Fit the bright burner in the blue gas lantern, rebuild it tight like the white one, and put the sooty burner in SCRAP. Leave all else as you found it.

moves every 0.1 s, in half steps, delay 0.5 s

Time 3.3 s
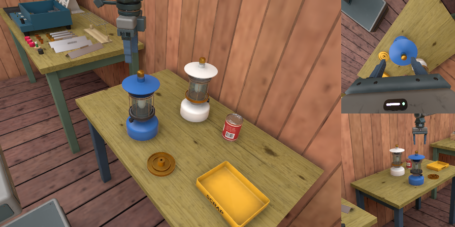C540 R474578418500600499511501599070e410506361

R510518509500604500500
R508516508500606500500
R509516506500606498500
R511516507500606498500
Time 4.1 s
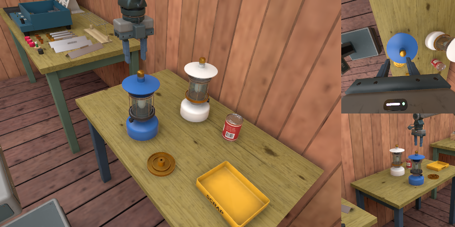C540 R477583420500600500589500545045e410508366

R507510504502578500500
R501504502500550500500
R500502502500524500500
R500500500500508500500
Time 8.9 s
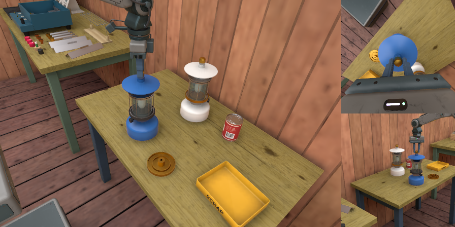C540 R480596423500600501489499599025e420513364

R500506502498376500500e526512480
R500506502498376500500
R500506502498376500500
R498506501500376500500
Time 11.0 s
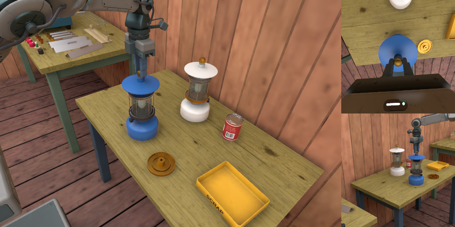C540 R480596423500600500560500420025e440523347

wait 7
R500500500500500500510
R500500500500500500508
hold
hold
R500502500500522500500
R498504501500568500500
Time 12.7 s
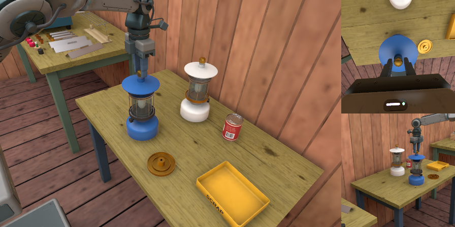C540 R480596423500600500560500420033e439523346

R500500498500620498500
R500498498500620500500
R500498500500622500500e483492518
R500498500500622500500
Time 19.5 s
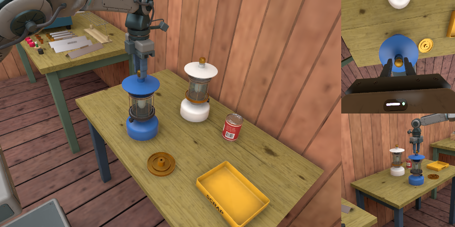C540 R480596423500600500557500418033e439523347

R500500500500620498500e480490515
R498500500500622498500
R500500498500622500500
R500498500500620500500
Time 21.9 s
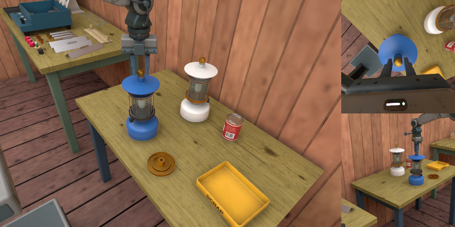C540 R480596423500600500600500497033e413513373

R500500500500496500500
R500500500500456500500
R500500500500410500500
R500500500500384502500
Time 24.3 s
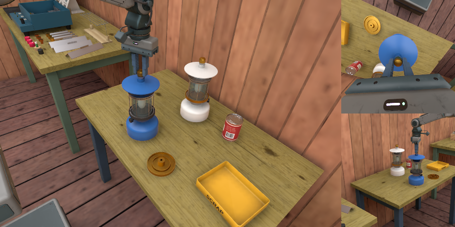C540 R480596423499600500405499533024e425514359

R498502501500378502500
R498502501500378502500
R498502501500378502500
R498502501500378502500
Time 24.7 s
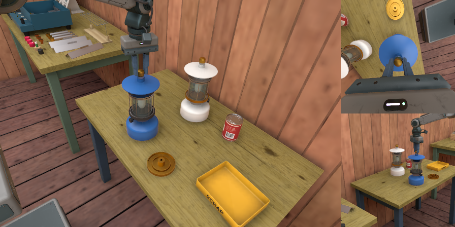C540 R480596423500600500415500448024e429516355

R498502501500384502500
R498502501500424500500e522518487
R498502501500468500500
hold
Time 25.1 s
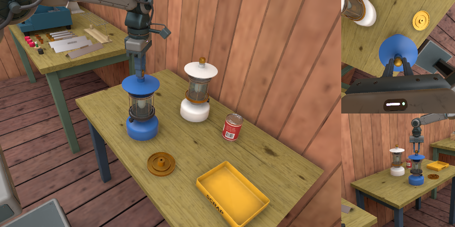C540 R480596423500600500486500401024e434519350

hold
R498502501500502500510
R498502501500502500509
R500502502498506500500
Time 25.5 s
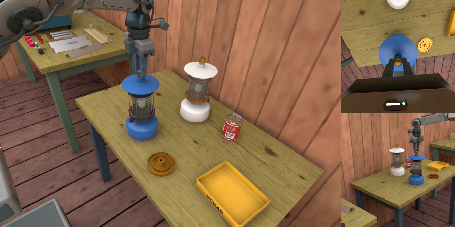C540 R480595423500600500555500417024e439523347

R500500500498546500500
R500500500500592500500
R500498500500616500500
R500500498500620500500
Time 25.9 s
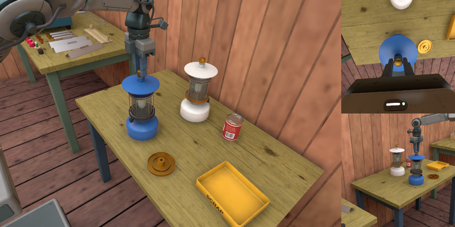C540 R480595423500600500561500421034e439523346

R500500498500620498500
R500498498500620498500
R500498500500622498500
R500500500500622500500
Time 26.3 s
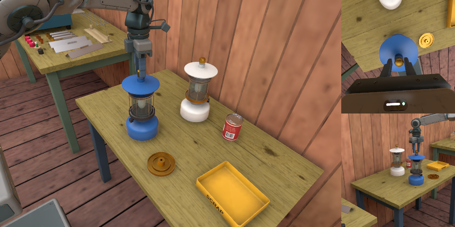C540 R480596423500600500532500405033e437522348

R500500500500620500500
R500500500500620500500e483492516
R500500500500622500500
R500498498500622498500
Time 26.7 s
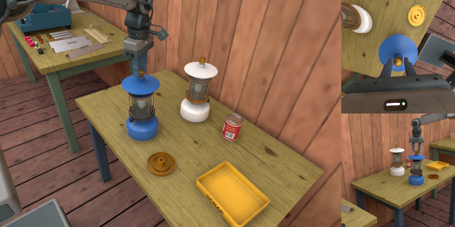C540 R480596423500600500448500415033e432518353

R500498500500620498500
R500500500500620500500
R502500500500622500500
R500500500500622500500
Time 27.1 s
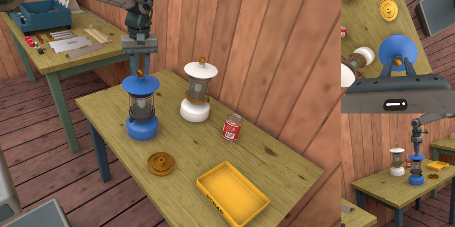C540 R480596423499600500401499486033e427515357

R498500500500620500500
R500500500500620498500
R500500500500622498500e486498515
R500500500500622498500
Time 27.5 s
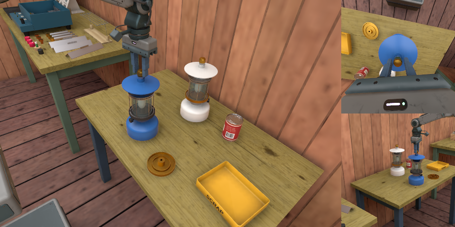C540 R480596423500600500426500568033e423514361

R500500498500620500500
R500498500500620500500
R500498500500622498500
R500500500500622498500
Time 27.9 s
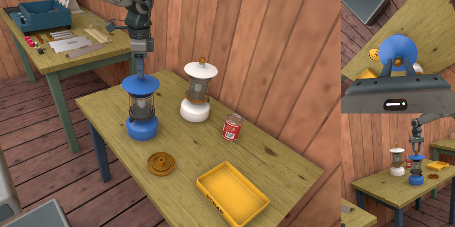C540 R480596423500600500506500600033e419513366

R500500500502620499500
R500500500502620499500
R500500498500622498500
R500500500500616500487
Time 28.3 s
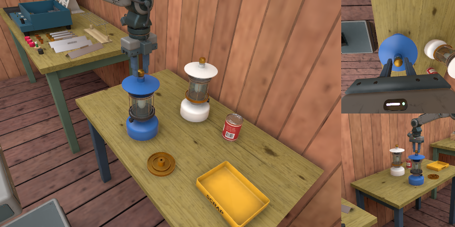C540 R480596423500600500581501559033e416513369

R500500500500576500500
R500500500500530500500
R500500498500506500500
hold
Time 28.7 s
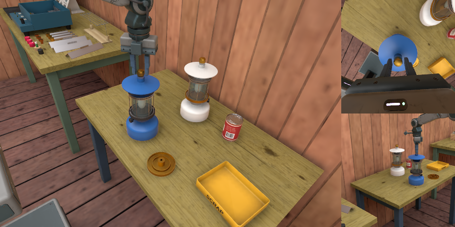C540 R480596423500600500597500475033e412513374

hold
R500500500500494500500
R500500500500456500495
R500500500500410500500
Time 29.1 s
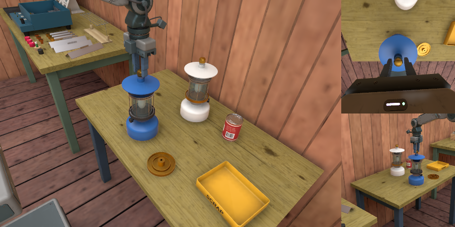C540 R480596423500600500569500428033e409514377

R500500500500384500500e519494474
R500500500498378501500
R500500500498378501500
R500500500500380502500
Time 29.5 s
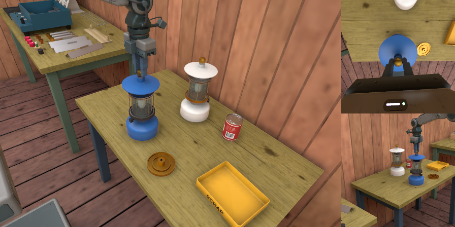C540 R480596423500600500569500428025e410514377

R500500500500380502500
R500498500500378502500
R500498500500378502500
R500498500498380501500
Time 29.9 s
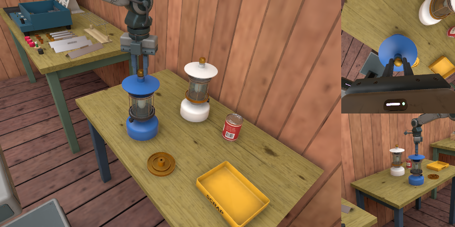C540 R480596423500600500600500494025e413513373

R500498500498380501500
R500498500498378501500
R500498500498378501500e522504477
R498498500498378501500
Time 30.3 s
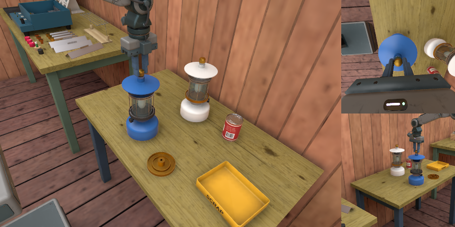C540 R480596423500600500568500574025e416512368

R498500500500380502500
R500500500500380500500
R500500500500378500500
R500500500500378502500
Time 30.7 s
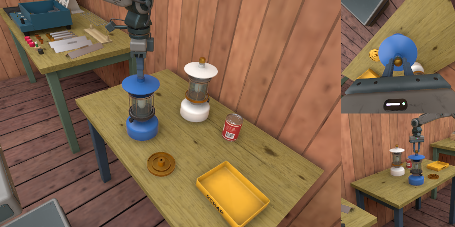C540 R480596423500600501486499599025e420513364

R500500500500380502500
R500500500500380500500
R498498500500378500500
R498498500500378500500e525514475
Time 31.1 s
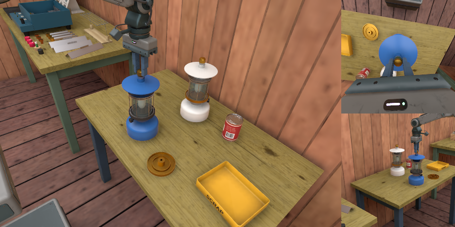C540 R480595423499600500421500562025e424514360

R500500502500380502500
R500500502500380502500
R500498502500378500500
R500498502502378500500
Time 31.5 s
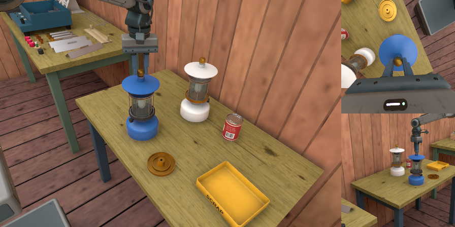C540 R480595423500600500405500468025e428515356

R498500501500380502500
R500500502500384502500
R500500502502422500500
hold
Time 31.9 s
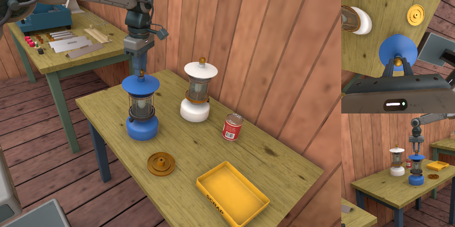C540 R480595423500600499465499406025e433519352

hold
R500500502500500500500
hold
R498496501
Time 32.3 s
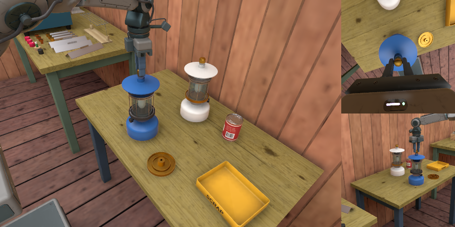C540 R480595423500600499549499413025e438522348

R498492501
hold
R500496502
hold
hold
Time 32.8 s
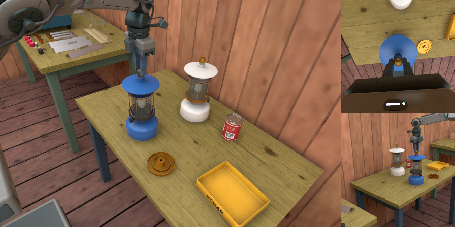C540 R480595423500600500561500420025e438523347

R498486501
R496474507
R484474521500506500500
R472484536500514500500
R458504560500522500500
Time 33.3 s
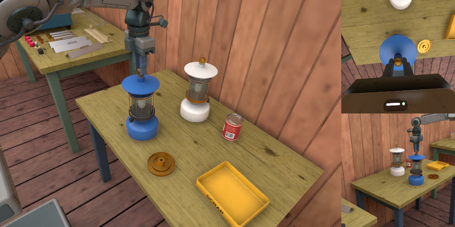C540 R480594423500600500560500420025e438522347

R448526575500530500500e496514555
R445554577500534500500e500522558
R450572568500534500500e500524556
R459588556500534500500e504530550
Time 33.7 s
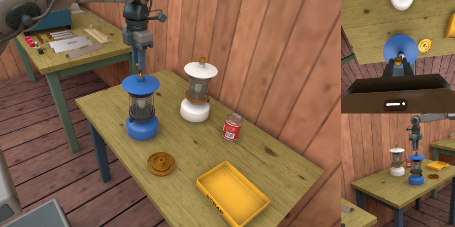C540 R479590425500600500559500420025e437521348

R465596547500534498500
R469602540500532498500
R472602538502532500500
R472604536502532500500
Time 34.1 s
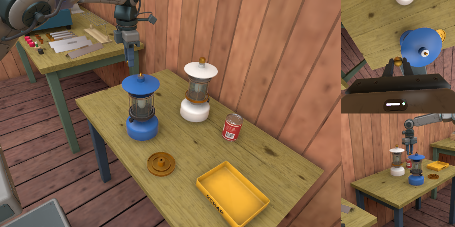C540 R467597441500600500539500408025e436524359

R472604536500532500500
R475604533500530498500
R481606528500528498500
R485600519500518500500
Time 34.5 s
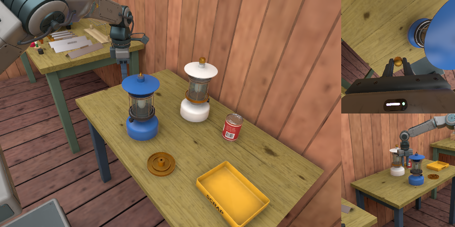C540 R460618451500600499516499401025e436531370

R491590512
R497566505
R500540502502500499500
R500516498
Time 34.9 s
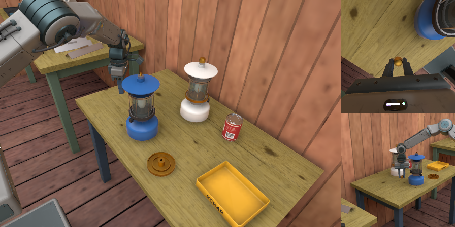C540 R455640458500600499493499400025e437541381

hold
hold
hold
hold
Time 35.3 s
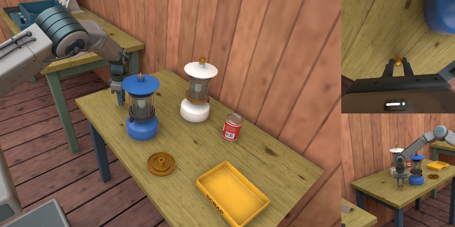C540 R453658461500600499487499401025e438551388

R500500500
R500504500
R500508500
R500510500
R500510500
R500510500
R500510500
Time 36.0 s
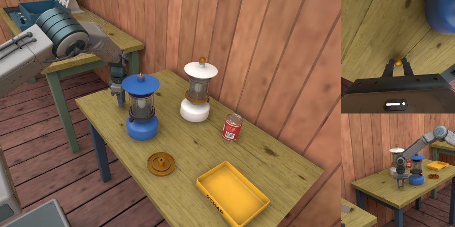C540 R453659460500600500487500401025e438552388

R500508500
R500500500
hold
hold
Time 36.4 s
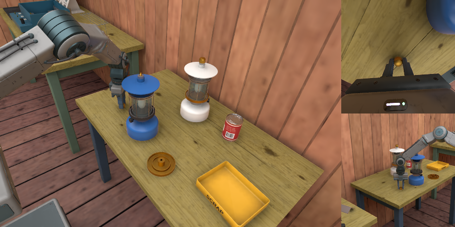C540 R453661460500600500487500401025e438553389

hold
hold
hold
R500500500500500500516
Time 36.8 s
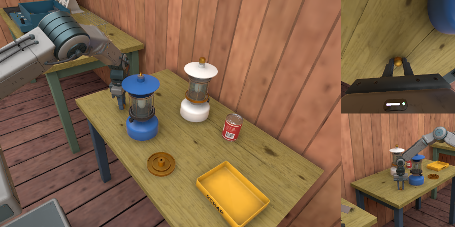C540 R453662460500600500487500401025e438554389

hold
hold
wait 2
R500490500
R500478500
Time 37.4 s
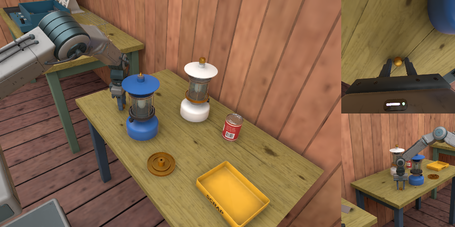C540 R453662460500600500487500401041e438554389

R500454500
R500432500
R500410498
R504398493
R510392486497504495500
R516392477495508486497
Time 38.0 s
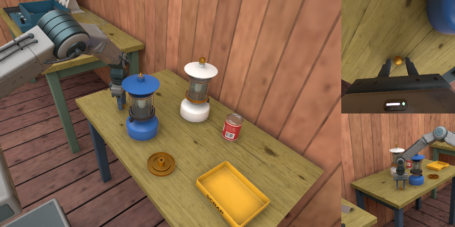C540 R453660461500600500487500401041e438553389

R522394469493512480500
R527398457492514473500
R533402451491516471500
R535408445489518468500
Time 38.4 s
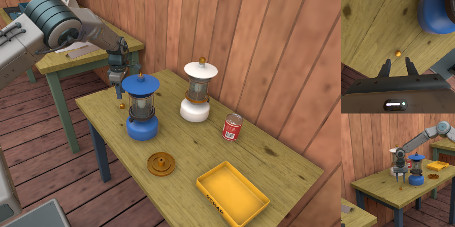C540 R453645460500600500487500401041e436543384

R538414439489518468500
R541420434491516471500
R545430427491516471500e468460465
R551442420491516471500
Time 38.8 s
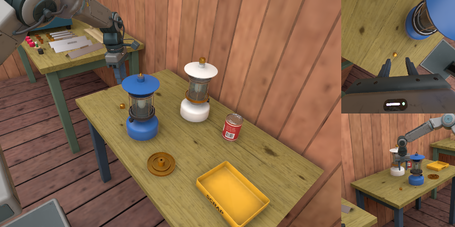C540 R458620453514599496479499402041e427527378

R554462425492512475500
R557480436494508484500
R550498457
R537504476
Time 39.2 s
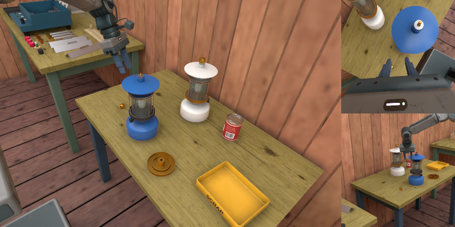C540 R466602441534593486467498406038e417515372

R519504490
R507502498
hold
hold
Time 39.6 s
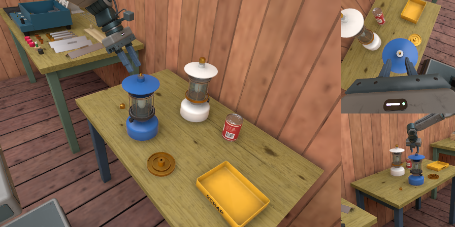C540 R477593426548585478459500409038e413510366

hold
R500512500
R500522498
R500522498
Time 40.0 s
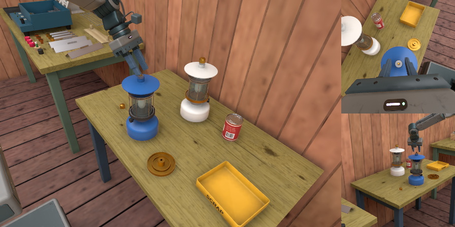C540 R482594422548584477458500409038e415510365

R500512498
hold
hold
R500500500500500500480
hold
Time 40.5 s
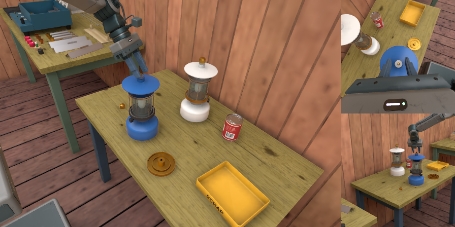C540 R482597422548584477458500409038e415511365

hold
R500500500
hold
R500500500500500500495
